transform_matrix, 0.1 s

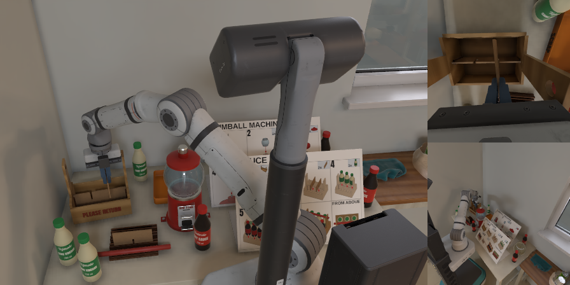R 627 364 139, -1 0 -100, -3 -100 0, 3. Base. Camera -440 413 943, 78 -32 -54, -37 -93 1
matrix: 0.999 -0.035 -0.006 0.627 -0.035 -0.999 0.001 0.364 -0.006 -0.001 -1.000 0.139; gripper: 0.003
base: 0.000 0.000 0.000

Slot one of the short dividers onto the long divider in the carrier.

matrix: 0.995 -0.102 -0.005 0.633 -0.102 -0.995 0.000 0.365 -0.005 0.000 -1.000 0.132; gripper: 0.000
